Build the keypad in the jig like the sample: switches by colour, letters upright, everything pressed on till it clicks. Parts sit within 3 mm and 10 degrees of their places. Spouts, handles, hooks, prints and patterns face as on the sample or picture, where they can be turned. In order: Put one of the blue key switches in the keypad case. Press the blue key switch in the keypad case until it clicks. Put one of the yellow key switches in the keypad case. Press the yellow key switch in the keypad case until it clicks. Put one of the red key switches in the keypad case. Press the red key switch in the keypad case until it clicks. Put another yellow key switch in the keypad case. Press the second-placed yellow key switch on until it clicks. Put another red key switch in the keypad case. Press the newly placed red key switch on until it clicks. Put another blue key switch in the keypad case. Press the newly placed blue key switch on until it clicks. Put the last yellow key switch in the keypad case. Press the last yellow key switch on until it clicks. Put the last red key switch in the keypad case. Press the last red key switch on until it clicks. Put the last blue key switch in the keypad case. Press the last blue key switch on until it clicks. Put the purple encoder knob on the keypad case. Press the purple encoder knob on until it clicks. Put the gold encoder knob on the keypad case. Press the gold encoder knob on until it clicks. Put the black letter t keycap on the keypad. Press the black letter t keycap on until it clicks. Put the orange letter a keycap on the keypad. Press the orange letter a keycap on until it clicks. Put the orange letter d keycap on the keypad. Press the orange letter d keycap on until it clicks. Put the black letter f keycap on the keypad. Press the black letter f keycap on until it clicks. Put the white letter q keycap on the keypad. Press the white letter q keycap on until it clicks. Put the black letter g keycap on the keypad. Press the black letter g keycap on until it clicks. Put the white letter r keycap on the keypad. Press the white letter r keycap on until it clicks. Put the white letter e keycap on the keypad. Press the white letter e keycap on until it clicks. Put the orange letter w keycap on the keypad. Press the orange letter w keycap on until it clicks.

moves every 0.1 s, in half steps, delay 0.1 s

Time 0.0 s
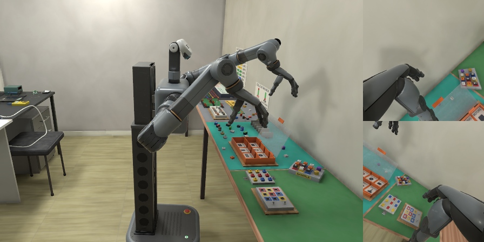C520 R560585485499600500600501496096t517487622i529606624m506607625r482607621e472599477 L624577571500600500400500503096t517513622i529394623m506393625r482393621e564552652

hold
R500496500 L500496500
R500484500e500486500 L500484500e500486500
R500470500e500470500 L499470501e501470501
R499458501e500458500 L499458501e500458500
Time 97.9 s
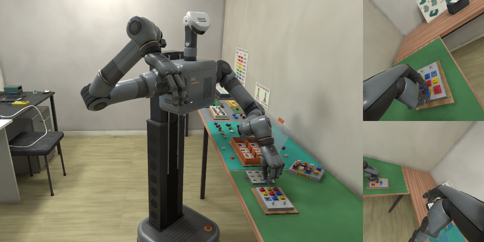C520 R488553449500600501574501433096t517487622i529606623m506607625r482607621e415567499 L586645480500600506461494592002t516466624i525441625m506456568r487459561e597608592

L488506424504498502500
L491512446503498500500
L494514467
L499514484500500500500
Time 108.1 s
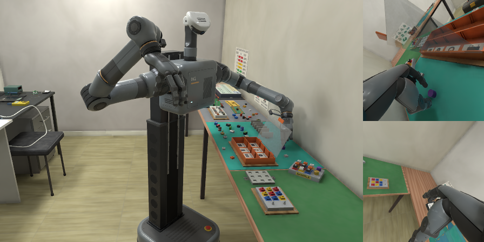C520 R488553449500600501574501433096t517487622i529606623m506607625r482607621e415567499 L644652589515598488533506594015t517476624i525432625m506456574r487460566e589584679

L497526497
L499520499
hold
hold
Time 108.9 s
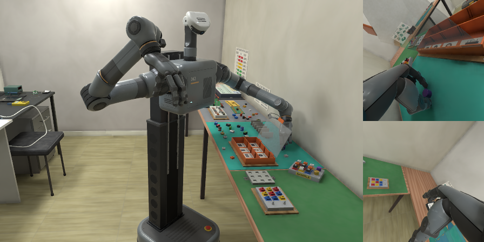C520 R488553449500600501574501433096t517487622i529606623m506607625r482607621e415567499 L643657588515598488534506594015t517475623i525432625m506456574r487460566e589587678

L501504501t500496500i500504500
L501502501500498500500t500494500i499506500
Li499506500
L500500500t500495500i499507500
L500500500499500501500t500495500i499507500
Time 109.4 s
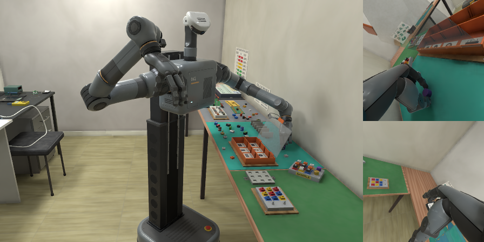C520 R488553449500600501574501433096t517487622i529606623m506607625r482607621e415567499 L643657588515598488533506594008t516471624i525437625m506456574r487460566e589586678

Lt501498499i500504498
Lt501494498i499507497m500500498r500500498
Lt501493498m500500497r500500497
Lt501492498i499507498
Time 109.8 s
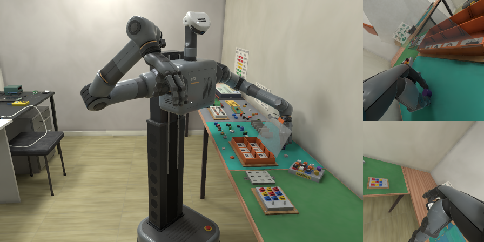C520 R488553449500600501574501433096t517487622i529606623m506607625r482607621e415567499 L643657588515598488533507594006t516471623i525440625m506456573r487460565e589587678

Lm500500497r500500497
L500492500m500500497r500500497
L500482500t502495499i500505498m500500497
L503466503t502496500i500505499m500500497r500499498
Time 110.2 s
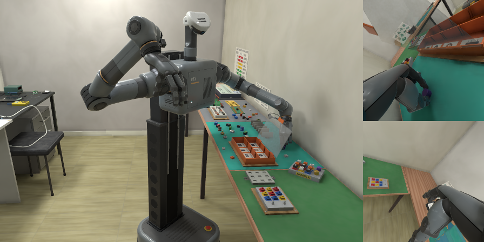C520 R488553449500600501574501433096t517487622i529606623m506607625r482607621e415567499 L643656588515598488533507594005t516470623i525440625m506456570r487460562e589586679

L503452506m500500499
L504438502t502495499e507466507
L510430496r500500501
L514420482
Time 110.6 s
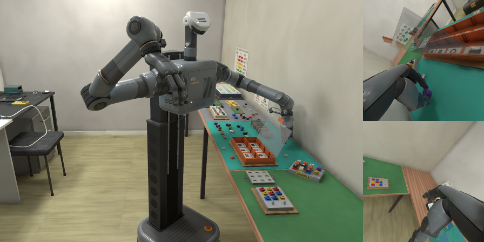C520 R488553450500600501574501433096t517487622i529606623m506607625r482607621e415567499 L644646589515598488533507594006t516470624i525439625m506456568r487459560e589581680

L514414468
L512416454
L510426442501500501500
L505448428
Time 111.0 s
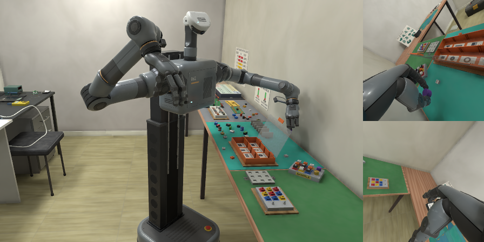C520 R488553450500600501574501433096t517487622i529606623m506607625r482607621e415567499 L647626581515598488533507594006t517470624i525439626m506456568r487459561e597574676

L497470416503498503500
L491486405
L490496398501498504500
L489502393501496504500t501495499
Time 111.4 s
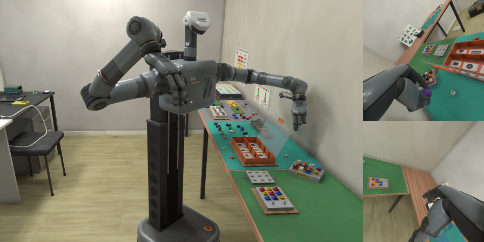C520 R488553449500600501574501433096t517487622i529606623m506607625r482607621e415567499 L646620565513599490532505595006t517470624i525439626m506456568r487459561e605575668

L489502393501496504500t501494499i500506498r500500499
L488502395500496503500i500507498m500500499
L486502396500498503500t501493498i499508497r500499498
L482506397500498503500m500500498r500499498
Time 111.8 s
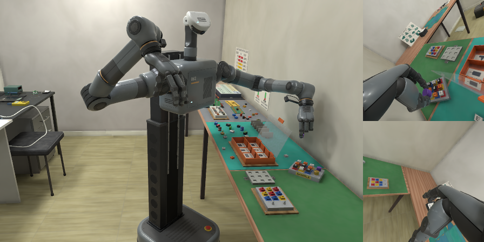C520 R488553449500600501574501433096t517487622i529606623m506607625r482607621e415567499 L644620542510599493530504595006t516470624i525440625m506456568r487459561e614582650

L479514400i499507498
L470528408497500497500m500500498r500500499
L461540416495500494500
L458546425493500493500
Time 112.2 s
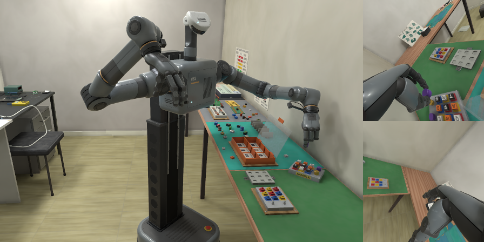C520 R488553449500600501574501433096t517487622i529606623m506607625r482607621e415567499 L639623520510599493529504596006t516470623i525440625m506456566r487458559e617588631

L458546433493502493500
L467536449495502494500
L477524466
L489514485499500499500t502494499i499506498
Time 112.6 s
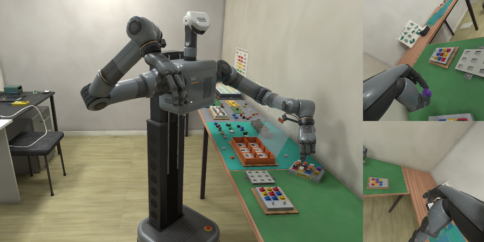C520 R488554449500600501574501433096t517487622i529606623m506607625r482607621e415567499 L630632505514598490530506595005t516470623i525440625m506456565r487458558e615594619

L497504497499500499500t502496499i500504498m500500501r500500501
Lm500500502
L500500503m500500503r500501502
hold
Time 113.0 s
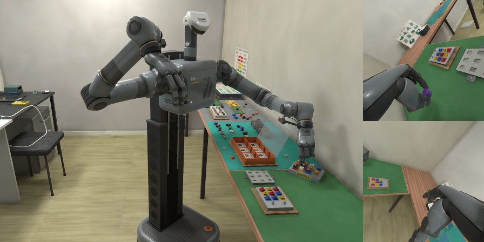C520 R488553449500600501574501433096t517487622i529606623m506607625r482607621e415567499 L630633504515598489530506595006t516470623i525439625m506456566r487458559e615595619

B500500491
L500500500 B500500475
R497500500 L499500499 B500500456
L494498497 B500500443
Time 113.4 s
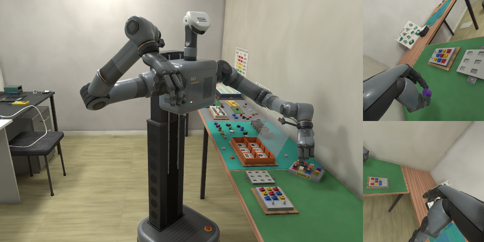C520 R482553450499600501571501430096t517487622i529606623m506607625r482607621e409567505 L626634498514598488534506594006t516470623i525439625m506456568r487459560e616595611

R493500498 L493498495 B500500435
R496500501 B500500433
B500500436
B500500445
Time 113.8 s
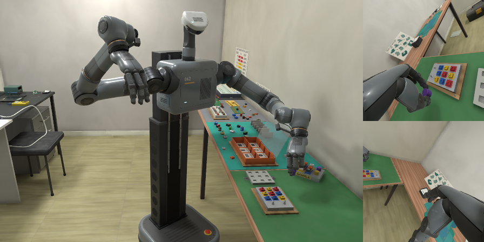C520 R457554455500600501558501419096t517487622i529606623m506607625r482607621e396567519 L607633478512598486550506586006t516470623i525439625m506456568r487459560e617595593

B500500458
B500500474
R504500499 L504500502 B500500490
L506500503
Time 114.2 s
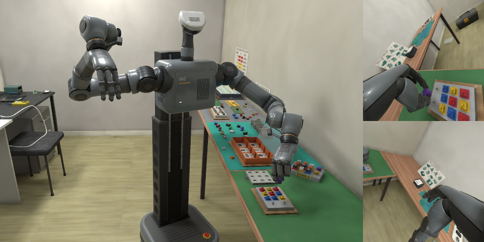C520 R438554462500600501547500412096t517487622i529606623m506607625r482607621e387568534 L590633464511598484561506579006t516470623i525439625m506456568r487459560e616595577

hold
R503498500
hold
hold
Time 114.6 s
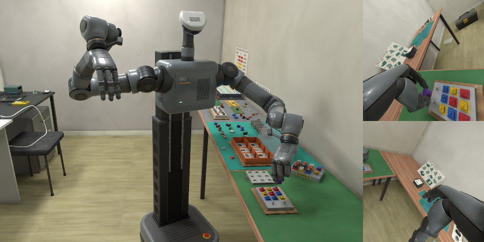C520 R439553462500600501547501412096t517487622i529606623m506607625r482607621e387567534 L591633464510598484561506579006t517470623i525439625m506456568r487459560e616595578

L500500500
hold
hold
hold
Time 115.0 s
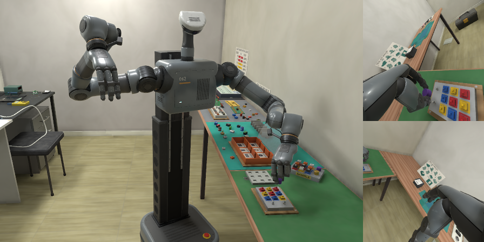C520 R439553462500600501547501412096t517487622i529606623m506607625r482607621e387567534 L591633464510598484561506579006t517470623i525439625m506456568r487459560e616595578

L504504496
L507512490
L514522482
L521532475
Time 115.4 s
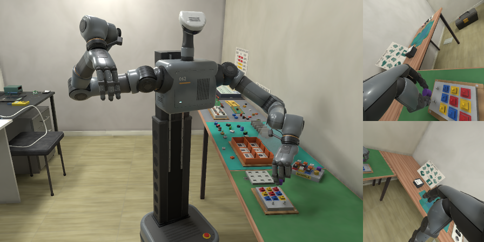C520 R439553462500600501547501412096t517487622i529606623m506607625r482607621e387567534 L592635463510598484561506579006t517470623i525439625m506456568r487459560e615595576

L520534474
L518534478
L512530486
L507524493
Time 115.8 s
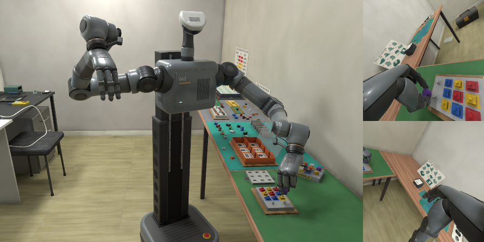C520 R439553462500600501547501412096t517487622i529606623m506607625r482607621e387567534 L595642458510598485561506579006t517470623i525439625m506456568r487459560e613596572

L503516497
L501508499
L500504500
hold
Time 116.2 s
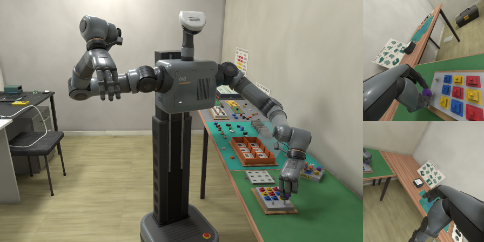C520 R439553462500600501547501412096t517487622i529606623m506607625r482607621e387567534 L596646457510598484561506579006t517470623i525439625m506456568r487459560e612597571

hold
hold
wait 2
L497502500500500494500
L496506501503500489500
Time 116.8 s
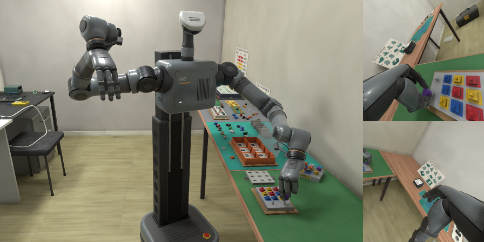C520 R439553462500600501547501412096t517487622i529606623m506607625r482607621e387567534 L596646457512598484561505579006t517470623i525439625m506456568r487459560e612597571

L494510500503500489500
L496512498502500490500
L497516500
L500514500
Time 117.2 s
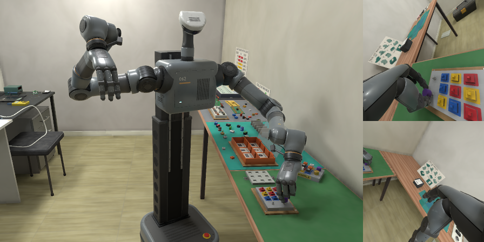C520 R439553462500600501547501412096t517487622i529606623m506607625r482607621e387567534 L596648457519597486561499579006t517470623i525439625m506456568r487459560e611597570

L501512501
L499508501
hold
L500502500
